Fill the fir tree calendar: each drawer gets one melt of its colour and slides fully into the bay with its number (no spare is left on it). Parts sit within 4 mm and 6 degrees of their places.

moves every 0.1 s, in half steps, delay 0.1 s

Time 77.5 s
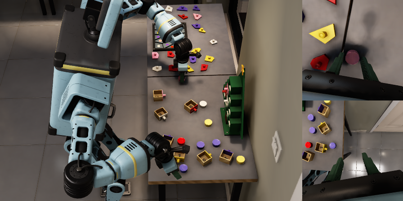C547 R513857490535593510528500404050e431794441 L525902663499600500502500400036e478816715

hold
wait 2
L500474500
L497448499
L489440489
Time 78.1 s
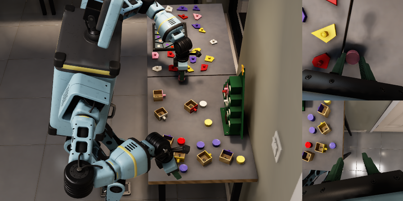C547 R513857490535593510528500404050e431794441 L525897663499600500502500400035e477814717

L475452476
L455472454500498500500
L436492434
L425502423500498500500
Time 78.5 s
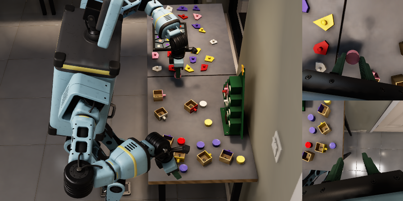C547 R513857490534593510528500404050e431794441 L516890654499600500502500400035e477813717

L425504423500496500500e523516477
L425502423500496500500e531518470
L428502426e531524465
L441504442500498500500
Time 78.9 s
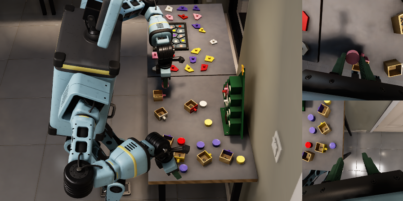C547 R513857490534593510528500404050e431794441 L499891637499600501505501400035e483818710

L462500460
L478502479
L493500494
hold
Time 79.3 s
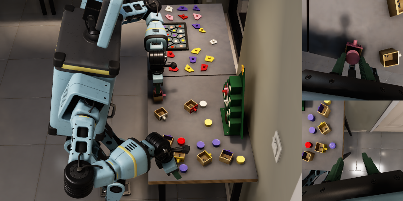C547 R513857490534593510528500404050e431794441 L494891632500600501506501400035e486821707

hold
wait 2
L502514499499500503500
L502528499
L502532499
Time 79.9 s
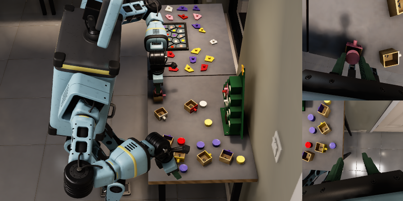C547 R513857490535593510528500404050e431794441 L494893632499600500506500400035e485822707

L500526500
L500516500
hold
hold
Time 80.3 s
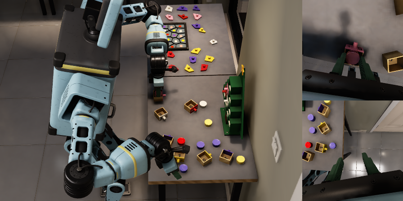C547 R513857490535593510528500404050e431794441 L494897632498600500505500400035e485824706

L500500500500500500510
hold
hold
hold
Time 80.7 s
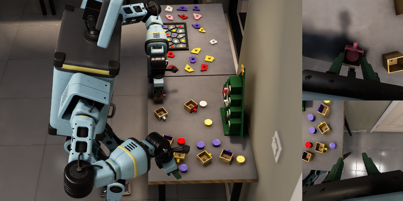C547 R513857490535593510528500404050e431794441 L494897632498600500505500400045e485824706

hold
hold
L500496500
L500494500500500500517
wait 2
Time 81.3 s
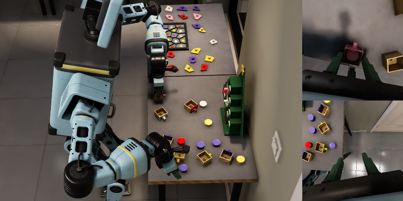C547 R513857490535593510528500404050e431794441 L494897632498600500505500400062e485824706

hold
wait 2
L498510501
L496518502501500497500
L498520501
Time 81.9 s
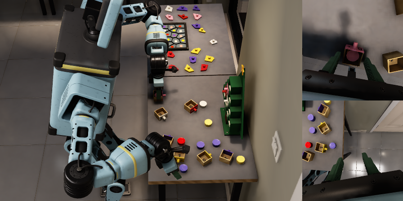C547 R513857490534593510528500404050e431794441 L494899632499600501505501400062e485825706

L500518500
hold
hold
L499500498
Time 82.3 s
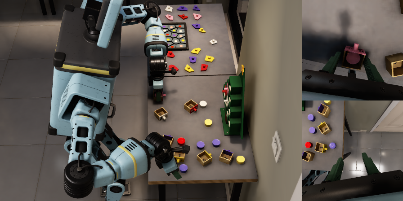C547 R513857490535593510528500404050e431794441 L494901632500600501505501400062e484826706

L499500498500500500483
hold
hold
hold
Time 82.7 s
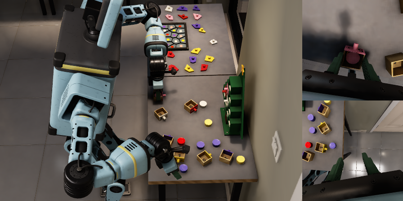C547 R513857490535593510528500404050e431794441 L494901632500600501505501400049e485826705

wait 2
L500488500
L500478500500502500500
L500484500500518500500e507482501
L501496502500540500500e511482500
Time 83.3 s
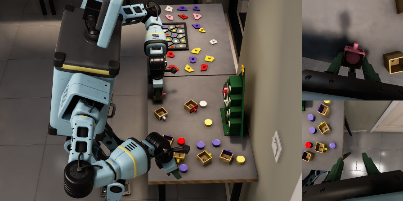C547 R513857490535593510528500404050e431794441 L494898632500600501500501400049e485824706

L500500500500566500500
L500500500501584502500
L500498500501592502500
L500500500500594500500e515474494
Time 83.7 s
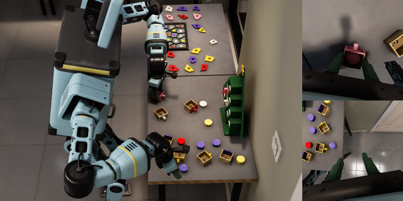C547 R513857490535593510528500404050e431794441 L494898632499600501445500417049e488820705

L500500500500594500500
L500500500500594500500
L500500500500594500500e514474492
L500500500500594500500
